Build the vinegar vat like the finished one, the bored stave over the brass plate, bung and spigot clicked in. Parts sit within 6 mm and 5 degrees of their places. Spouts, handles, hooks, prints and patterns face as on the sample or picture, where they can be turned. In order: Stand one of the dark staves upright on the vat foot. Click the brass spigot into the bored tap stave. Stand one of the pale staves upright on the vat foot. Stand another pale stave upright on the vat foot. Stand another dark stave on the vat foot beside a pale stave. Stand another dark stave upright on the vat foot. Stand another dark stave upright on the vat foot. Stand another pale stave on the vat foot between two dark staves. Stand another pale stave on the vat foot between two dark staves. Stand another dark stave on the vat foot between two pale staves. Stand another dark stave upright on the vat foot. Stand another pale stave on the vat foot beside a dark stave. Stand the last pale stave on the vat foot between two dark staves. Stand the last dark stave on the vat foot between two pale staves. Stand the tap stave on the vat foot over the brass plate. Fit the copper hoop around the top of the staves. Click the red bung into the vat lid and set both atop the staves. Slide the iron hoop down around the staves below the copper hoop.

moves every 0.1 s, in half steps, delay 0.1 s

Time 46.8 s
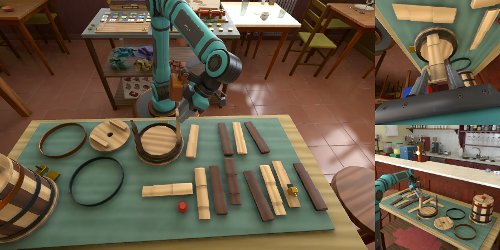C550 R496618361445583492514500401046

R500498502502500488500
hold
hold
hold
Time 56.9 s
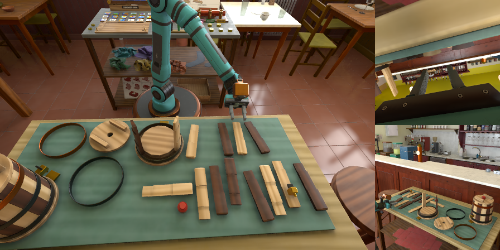C550 R564649386497513401600500497046

R500542502
R500538502
R498532502
R498522502
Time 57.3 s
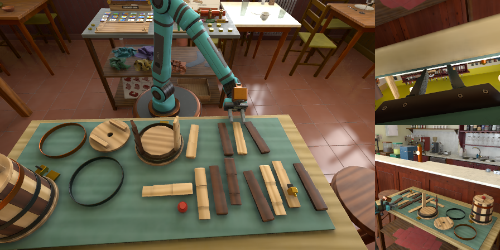C550 R564656386497513401600500497046

R498514502
hold
R498502502
hold
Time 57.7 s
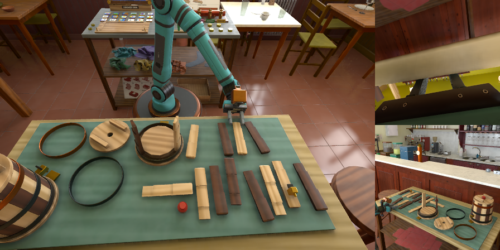C550 R564658386497513401600500497046

R500498502498500502460
R500498502498500500460
R500498502500500500463
R498498502500500500500
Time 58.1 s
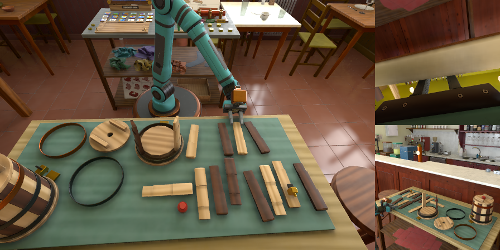C550 R564658386497512401600500497036

R498494502
R498486502
R498472502
R500454502
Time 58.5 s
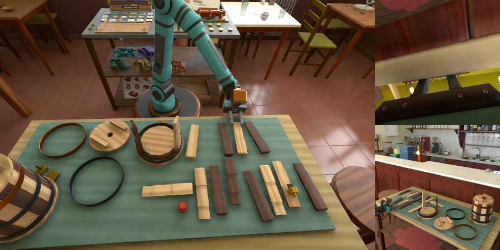C550 R564658386497513401600500497036

R496440498504500502500
R488428490514500503500
R473422479526502507500
R461418469536502511500
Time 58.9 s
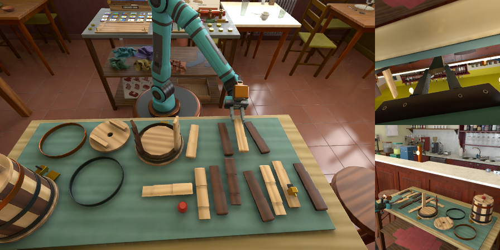C550 R563650385496516401600502496036

R452416460545502512500
R442416452549502512500
R434418447552502510500
R425424441552500510500
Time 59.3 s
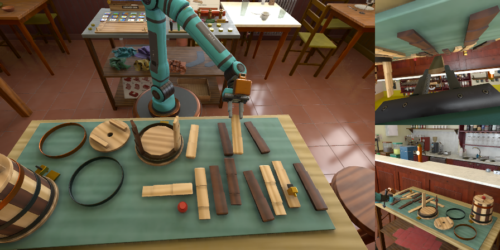C550 R556638379493538408600509496036

R419430435552500508500
R413434431552498506500
R406436429554498506500
R400434426554494505500
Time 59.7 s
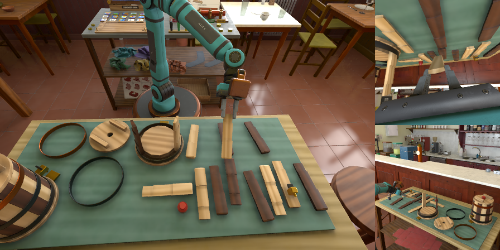C550 R544628368490562422599514498036

R393436425554492503500
R390436424552488502500
R388438423552486501500
R386438424552484503500
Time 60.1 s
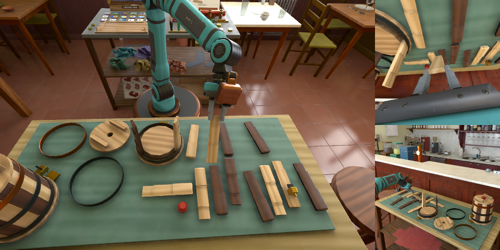C550 R528619357491581443599515506036

R383440427552484502500
R379442429552482502500
R378448435552482501500
R378454441553482501500
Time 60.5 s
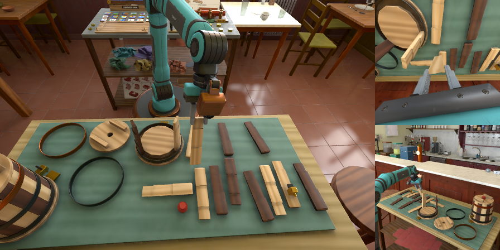C550 R510611345494594466598512518036

R381464451551482500500
R388474461551482502500
R400484473549482501500
R413496484546484501500
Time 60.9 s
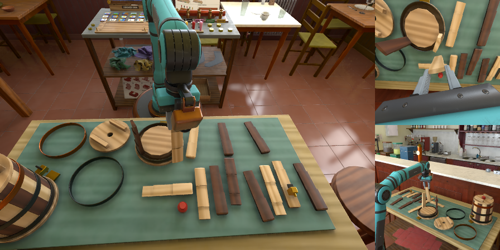C550 R493606337496600492595506530036

R432508494535488501500
R456518505
R476522512
R489520513
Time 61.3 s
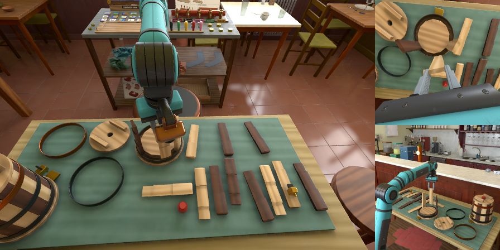C550 R483607336496599510593500536036

R494514509502500501500
R498506506
hold
hold
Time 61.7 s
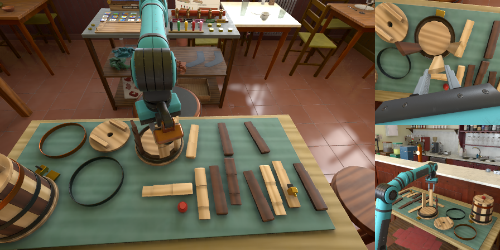C550 R482610337496599511593500537036

hold
R499498504
R499502504
R498506506
R500510506502500501500
R500512506
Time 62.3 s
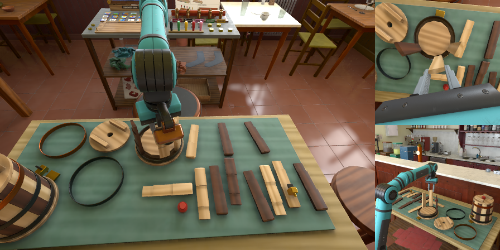C550 R482610337496599511593500537036

R499512504
R499512502
R499512502
R499514504
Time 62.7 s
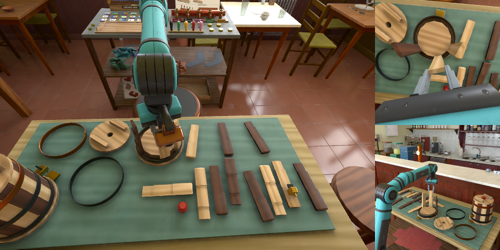C550 R482613338496599512593500537036

R499514504
R499514504
R499512504
R499514504
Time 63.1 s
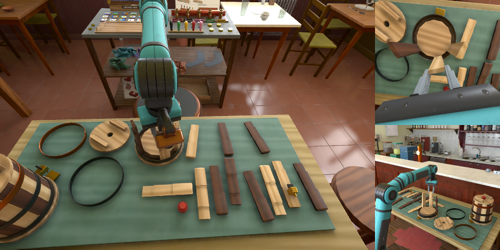C550 R482615338496599512593500537036

R499512504
hold
hold
hold
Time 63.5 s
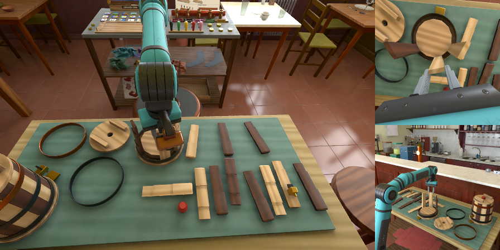C550 R482617338496599512593500537036

R499500502500500500510
hold
hold
hold
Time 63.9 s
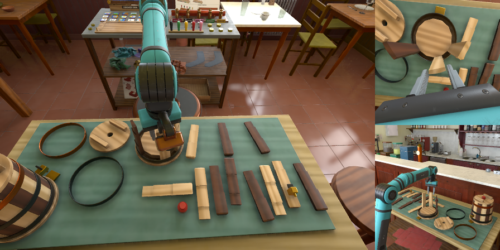C550 R482618338496599512593500536046

R500494500
R503488493
R507480481
R512472468
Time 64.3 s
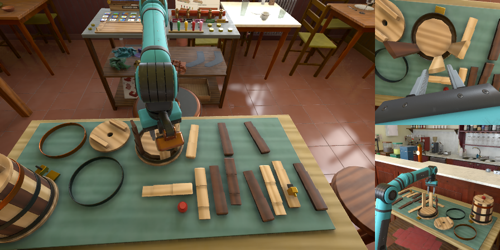C550 R483617337496599512593500536046

R527470459498502499500
R552478456494502500500
R581492458486504497500
R608510464480506497500
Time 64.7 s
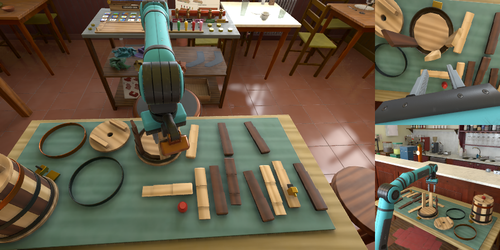C550 R487613331496599510593500536046

R628524472474508494500
R641534476469510493500
R649542481465510490500
R651548484463512490500
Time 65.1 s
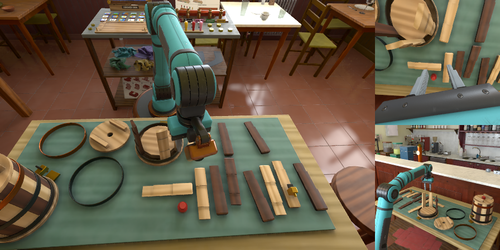C550 R506617326498600498595502532046

R651552488461512489500
R652554491460512488500
R650558493460512488500
R649562495460512487500
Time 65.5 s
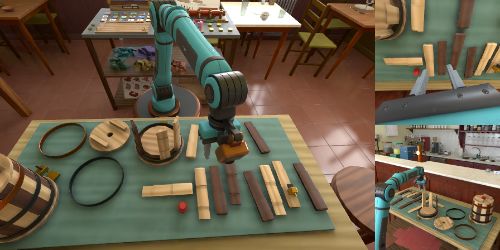C550 R526624324502598481596503526046

R645564497462510488500
R642568498464508487500
R631568500470506489500
R614570501474506489500
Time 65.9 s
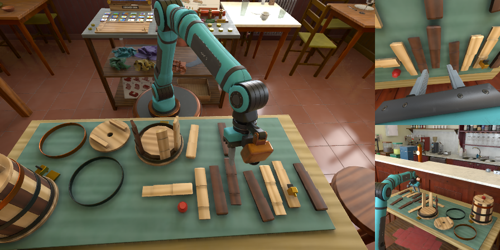C550 R551635322506592460598502520046

R589566503481504492500
R557560502
R528548503
R510534504496500497500
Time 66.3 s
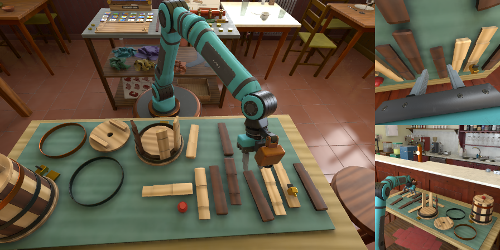C550 R563645322508587452599501517046

R501522504
hold
hold
hold
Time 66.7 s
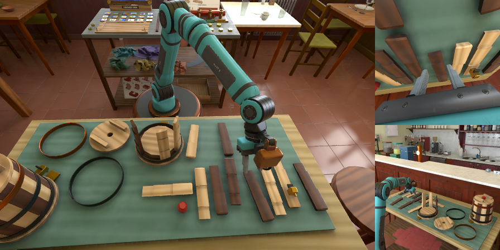C550 R565650322509587451599500517046

hold
R500512502
R500526502
R500540502
R500542502
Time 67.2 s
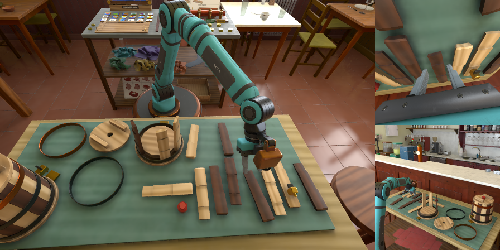C550 R565651322509587451599500517046

R498538502
R498532502
R498522502
R499514504
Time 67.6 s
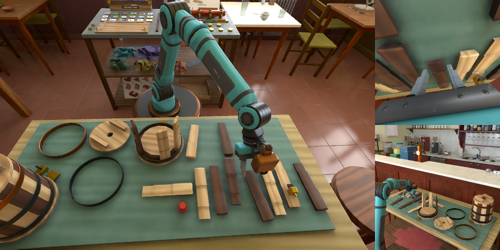C550 R565657322509587451599500517046

R499506504
hold
hold
R500496502500500500460
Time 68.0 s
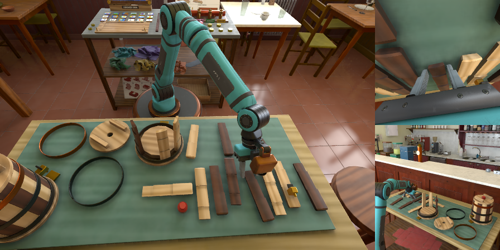C550 R565660322509587451599500517046

R500496502500500500460
R500496502500500500460
R498496502500500500490
R498496502500500500490
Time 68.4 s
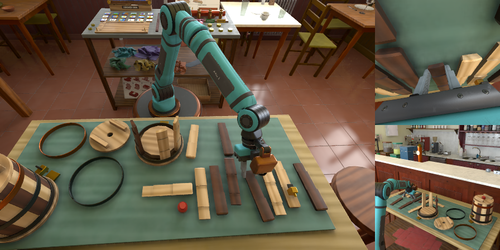C550 R565660322509587451599500517036

R498488502500500500490
R500480502
R500462502
R499448504
R493438507503496505500
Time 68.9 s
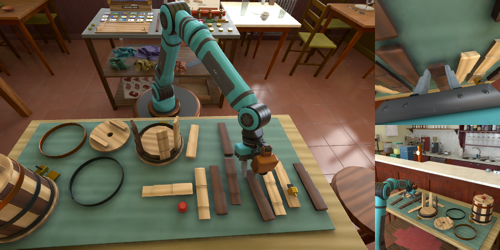C550 R565657322509587451599500517036

R487434514506490511500
R478434520513484519500
R470438527516480525500
R464438533520476529500
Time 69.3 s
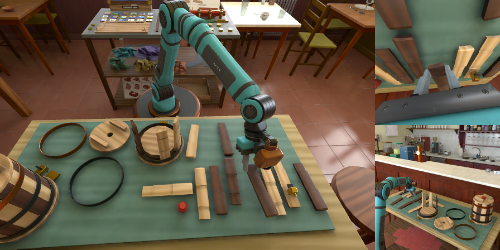C550 R563648324506589455597505522036

R458442537523472532500
R453442543523470536500
R450444545524470537500
R446444548525470537500
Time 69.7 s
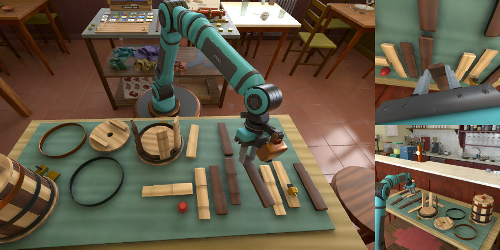C550 R557640329496594466591517537036

R444446550525470537500
R441448551526468537500
R440450554527468538500
R440450554527468539500
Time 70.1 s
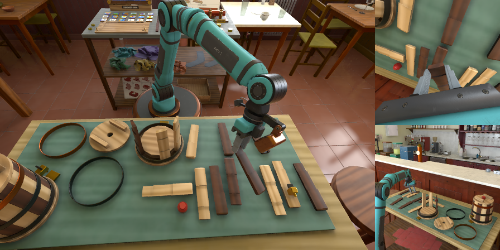C550 R549632336483596476579528554036

R440452553526470539500
R440454551527470540500
R440456550526470540500
R441456551526470539500
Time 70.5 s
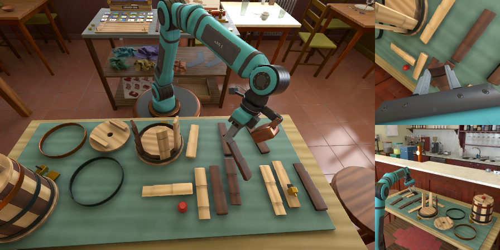C550 R540626344467593485563533570036

R441458550527470538500
R441458549526470538500
R441460546527470537500
R441462543527470540500
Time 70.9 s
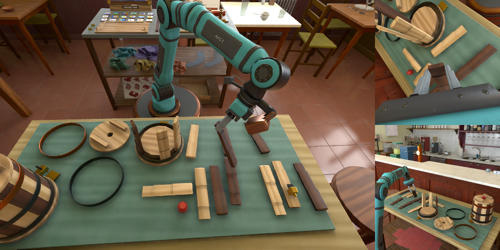C550 R531620351451587491544534583036

R442466540527470540500
R444468537527470539500
R444468534526470539500
R445470532527470538500
